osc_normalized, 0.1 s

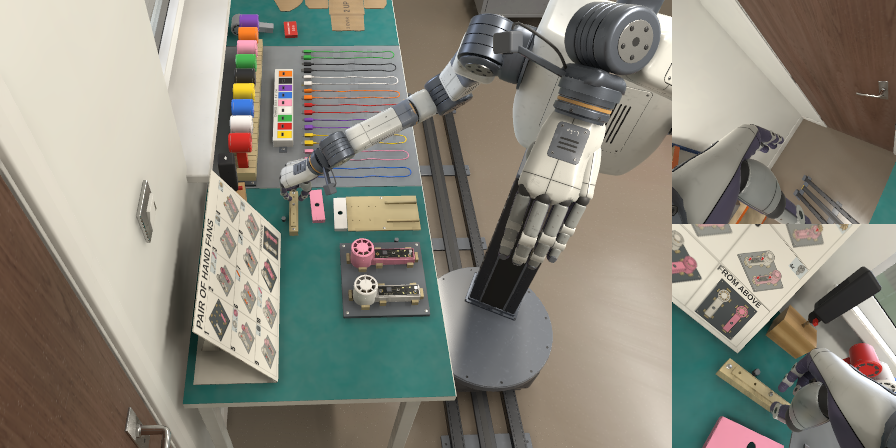R 185 -609 55, -9 -7 -99, 45 -89 2, 6, tips 15 32 125, 16 62 126, 6 44 74, -10 41 66, -21 39 59. L 597 -68 758, 0 0 -100, -100 0 0, 96, tips 15 12 123, 21 -106 124, 4 -106 125, -13 -107 122, -28 -104 102. Base. Camera 1110 -102 1342, -55 -23 -80, -41 91 2

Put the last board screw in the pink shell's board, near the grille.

[0.008, -0.002, 0.005, -0.028, 0.041, -0.003, 0.87, 0.000, 0.000, 0.000, 0.000, 0.000, 0.000, 0.000, 0.000, 0.000, 0.000, 0.000, 0.000, 0.000, 0.000, 0.000, 0.000, 0.000, 0.000, 0.000, 0.000, 0.000, -1.00, 0.000, 0.000, 0.000, 0.000, 0.000, 0.000, 0.000, 0.000, 0.000, 0.000, 0.000, 0.000, 0.000, 0.000, 0.000, 0.000, 0.000, 0.000]
